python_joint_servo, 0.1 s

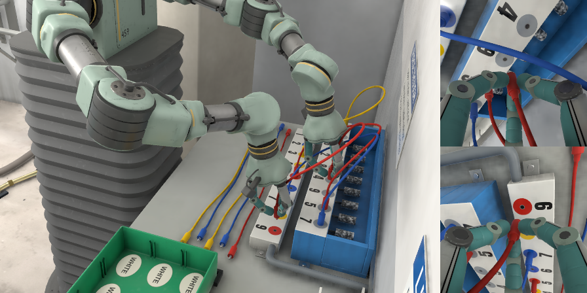R joints 77 42 -96 100 -135 77 81, 551 -204 100, 25 9 -96, -75 65 -13, 12, tips 0 -13 146, 13 7 147, -12 7 146. L joints 82 -10 -93 47 -136 88 98, 645 -88 151, 30 1 -95, 42 90 14, 12, tips 0 13 146, 13 -7 147, -12 -6 146. Torso joints 463. Base. Camera 675 -996 730, -27 81 -52, 94 33 4
right.servo_j([1.338, 0.741, -1.672, 1.739, -2.359, 1.342, 1.413])
right.gripper.move(0.012)
right.move_thumb(0.000, -0.013, 0.146)
right.move_index(0.013, 0.007, 0.147)
right.move_middle(-0.012, 0.007, 0.146)
left.servo_j([1.426, -0.167, -1.623, 0.816, -2.381, 1.542, 1.710])
left.gripper.move(0.012)
left.move_thumb(0.000, 0.013, 0.146)
left.move_index(0.013, -0.007, 0.147)
left.move_middle(-0.012, -0.006, 0.146)
torso.move(0.463)
base.move(0.000, 0.000, 0.000)

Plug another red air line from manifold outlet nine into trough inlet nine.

right.servo_j([1.305, 0.733, -1.673, 1.720, -2.380, 1.316, 1.424])
right.gripper.move(0.008)
right.move_thumb(0.000, -0.013, 0.145)
right.move_index(0.010, 0.006, 0.146)
right.move_middle(-0.010, 0.006, 0.145)
left.servo_j([1.398, -0.168, -1.624, 0.807, -2.391, 1.512, 1.723])
left.gripper.move(0.000)
left.move_thumb(0.000, 0.012, 0.145)
left.move_index(0.009, -0.005, 0.145)
left.move_middle(-0.010, -0.006, 0.145)
